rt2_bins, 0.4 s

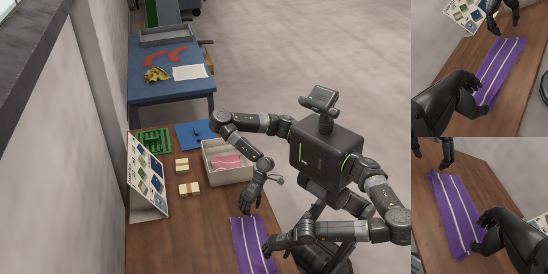R 377 -71 99, -1 0 -100, 99 12 -1, 44, tips 15 17 124, 21 76 125, 4 77 125, -13 77 122, -28 79 109. L 461 169 100, 0 0 -100, -48 88 0, 44, tips 15 -17 124, 21 -76 125, 4 -76 126, -13 -77 122, -28 -79 109. Base. Camera 1168 802 1356, -45 -68 -58, -80 59 -7

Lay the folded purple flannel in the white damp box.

0 176 136 121 128 129 203 136 128 128 128 128 128 128 128 128 128 128 128 128 128 128 128 126 97 121 129 129 47 137 128 128 128 128 128 128 128 128 128 128 128 128 128 128 128 128 128 128
